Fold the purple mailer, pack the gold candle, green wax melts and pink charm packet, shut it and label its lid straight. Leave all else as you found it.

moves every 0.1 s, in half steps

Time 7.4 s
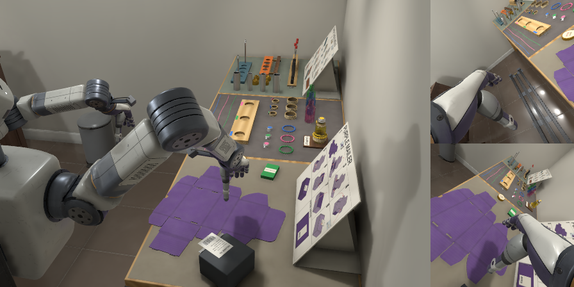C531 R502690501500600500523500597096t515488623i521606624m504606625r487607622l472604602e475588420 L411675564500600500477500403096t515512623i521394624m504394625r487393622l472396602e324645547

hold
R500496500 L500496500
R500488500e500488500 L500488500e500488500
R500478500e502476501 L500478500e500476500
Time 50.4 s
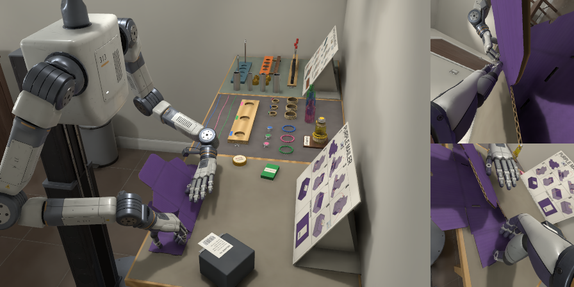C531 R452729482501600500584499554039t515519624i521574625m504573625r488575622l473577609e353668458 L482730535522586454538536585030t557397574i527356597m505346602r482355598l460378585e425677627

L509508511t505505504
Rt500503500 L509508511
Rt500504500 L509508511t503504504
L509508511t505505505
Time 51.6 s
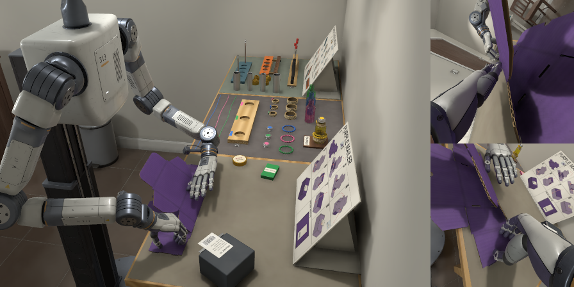C531 R452729482502600500584499554039t515519624i521574626m504573625r488575622l473577609e353668458 L483730539522586454538536585030t554396574i527356597m505346602r482355598l460378585e425676629

L512508511
L512508511t498502505
L512508511
L514508512t497502505
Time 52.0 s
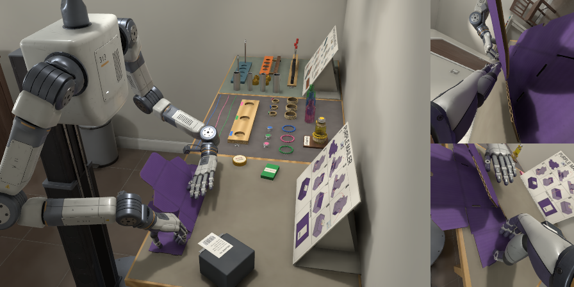C531 R452729482502600500584498554040t515519624i521574626m504574625r488575622l473577609e353668458 L483730540522586454539536585029t552395574i527356597m505346602r482355598l460378585e424676630

hold
Rm500499500 L515508510
L511506509t500503504
Rt499504501 L511506509
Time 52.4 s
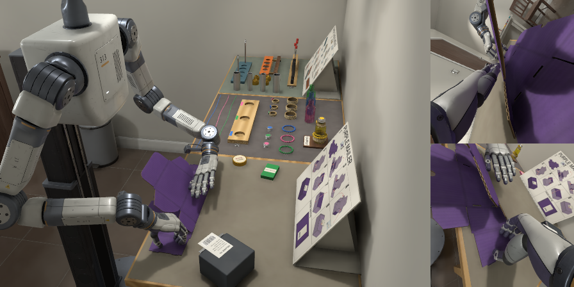C531 R452729482502600501584498554039t516519624i521574626m504573625r488575622l473577609e353668458 L484730541522586454539535585028t549395575i527356597m505346602r482355598l460378585e425675630

L511506509t501502504
Rt499504500 L511506509t501502503
Rt500502500m500501500 L508504506t502502502
L504502505
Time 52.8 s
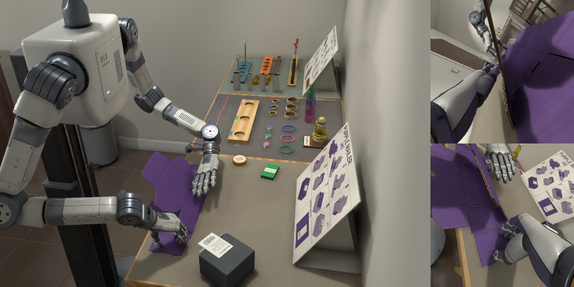C531 R452728482501600500584499554039t516519624i521573625m504573625r488575622l473577609e353668458 L485731543523586454539535585029t547396578i527356597m505346602r482355598l460378585e425675631

Rt500502500 L502502504t504502501
Ri500501500 L502502504
L504502505
L504502505t505501499
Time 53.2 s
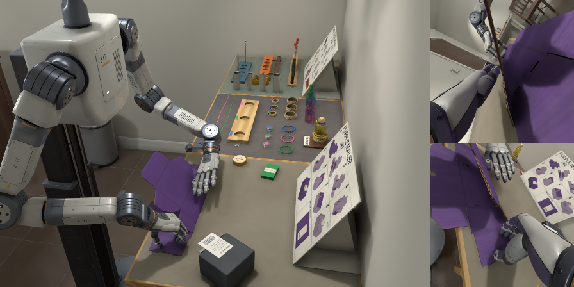C531 R452729482501600500584499554039t516519624i521573625m504574625r488575622l473577609e353668458 L485730544523586455539535585030t547396578i527356597m505346602r482355598l460378585e425675632

Rt499503500i500499500 L502502504
Rt500504500 L501502506t504500498
Rm500499500 L501502506t504499498
L504502505t504499497
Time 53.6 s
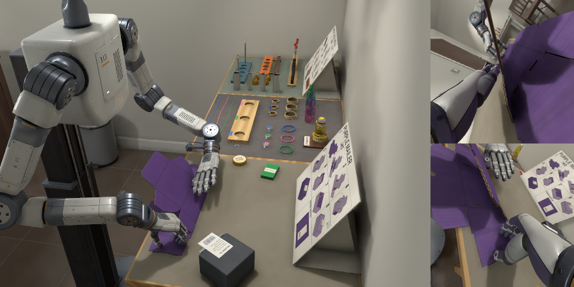C531 R452729482501600500584499554039t516519624i521573625m504574625r488575622l473577609e353668458 L485731545523586455539535585028t547395576i527356597m505346602r482355598l460378585e425675632

L504502505t504499497
Lt505500496
L502502504
L502502504
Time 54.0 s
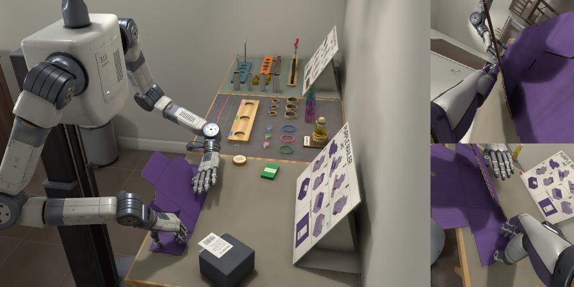C531 R452729482501600500584499554039t516519624i521573625m504573625r488575622l473577609e353668458 L486731547523586455539535585027t549393572i527356597m505346602r482355598l460378585e425674633

Rm500501500 L502502504t504501500
Rt499503500 L502502504t503500500
L504502505t503501501
L504502505t502501501
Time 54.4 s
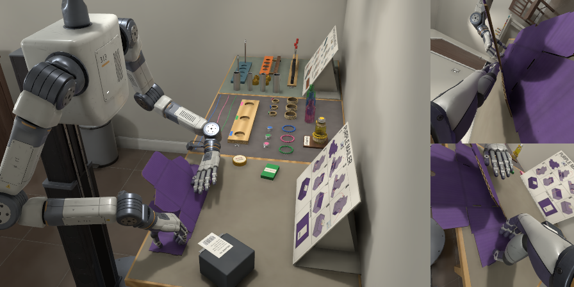C531 R452729482501600500584499554039t516519624i521573625m504574625r488575622l473577609e353668458 L486731548523586455539535585027t549393572i527356597m505346602r482355598l460378585e425674633

Rt500504500 L504502505
Rm500499500 L502502504t503502502
Rt500505500 L503498502t503502502
L508480498t503502502
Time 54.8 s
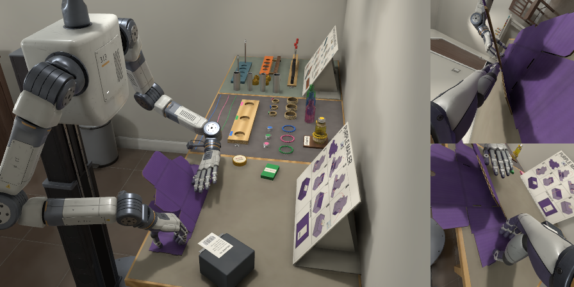C531 R452729482501600500584499554039t516519624i521573625m504573625r488575622l473577609e353668458 L486730549523586455539535585028t549394574i527356597m505346602r482355598l460378585e425674634

L515460496
Rt500504500 L524450492
L532454488
Rm500501500 L539464488t502501500
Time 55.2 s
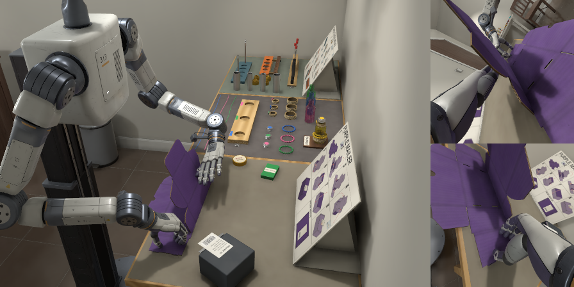C531 R452729482501600500584499554039t516519624i521573625m504573625r488575622l473577609e353668457 L491721547523586455539535585029t550395575i527356597m505346602r482355598l460378585e428673635

Rt500503500 L544472488
L543482490t503500500
L537490491
Rt500505500 L533496493t503500500
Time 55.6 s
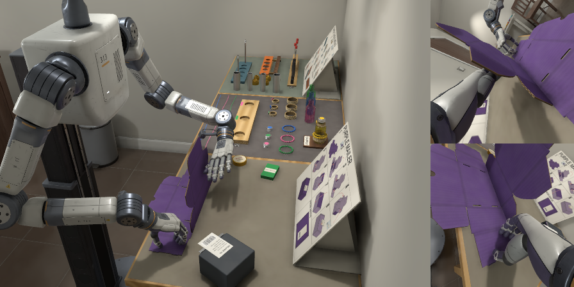C531 R452729482501600500584499554039t516519623i521573625m504574625r488575622l473577609e353668457 L500716545523586454539535585029t554395575i527356597m505346602r482355598l460378585e435672633

Rm500499500 L529498496
L525502495t501500500
L527502496t499499500
L528502494t499500500
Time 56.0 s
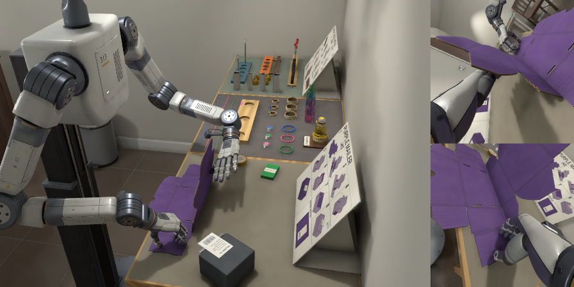C531 R452729482501600500584499554039t516519624i521573625m504573625r488575622l473577609e353668457 L505716545523586454539535585029t555396575i527356597m505346602r482355598l460378585e439672630

L531504497t498499500
L535510497t502501500
L537514498t502500500
Rt500504500m500501500 L526510498
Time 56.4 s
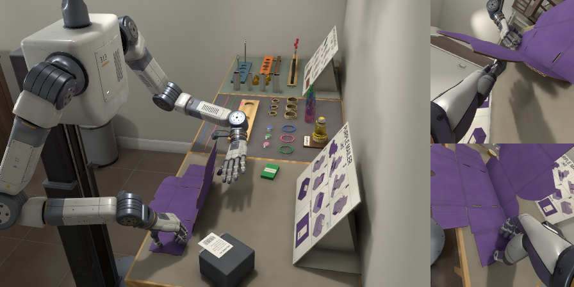C531 R452729482501600500584499554039t516519624i521573625m504573625r488575622l473577609e353668457 L512718544523586454539535585030t556396574i527356597m505346602r482355598l460378585e444672626

L511504498
Lt501500500
hold
R498518499t500505500 L504502505
R497504501m500499500 L513502542
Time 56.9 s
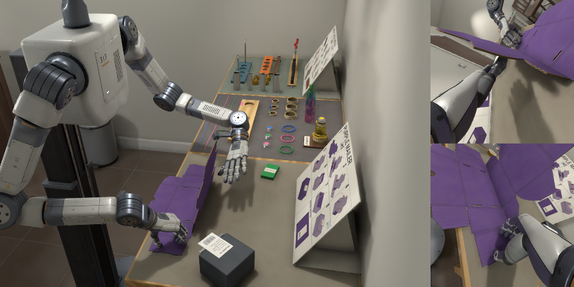C531 R452729482501600500584499554039t516519624i521573625m504574625r488575622l473577609e353668457 L512718545523586454539535585030t557397574i527356597m505346602r482355598l460378585e445672626

R499488502 L521502581t498499500
R501470506t500503500 L525502603
R501460510499494497500t499496501i500502500m500501500 L523502606
R498472518498480496500t499496501 L520500607t501500500
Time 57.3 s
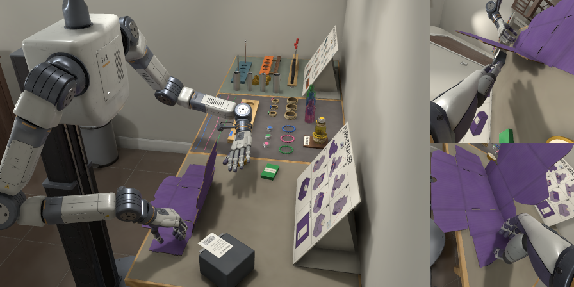C531 R452725483502600501584498555034t516523624i521572625m504573625r488575622l473577609e352667456 L517718561523586454539535585030t556396574i527356597m505346602r482355598l460378585e445668634

R496488524498468496500e517494471 L516502602
R498496525498464496500m500501500 L491506590502494504500
R498498528497462498500 L460512579505490511500t499500500
R498498528497462498500 L425514556506486513500
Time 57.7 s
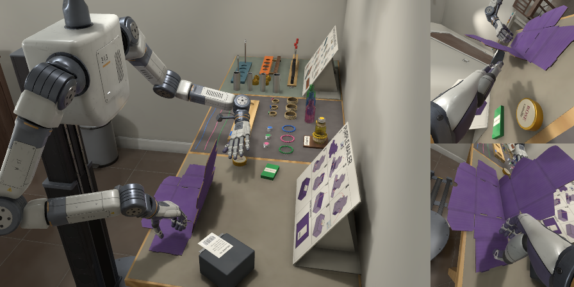C531 R452722489504600499566498575040t515520625i521574625m504574625r488575622l473577609e357666449 L515719584522587456535535587030t558397574i527356597m505346602r482355598l460378585e441665643

R496498528498464496500 L406516533507484514500
R496498528498464496500 L397518521506482516500
R499500531497464498500 L400518517506482516500t497499500
R507500540498464499500 L399518519506482516500t500499500
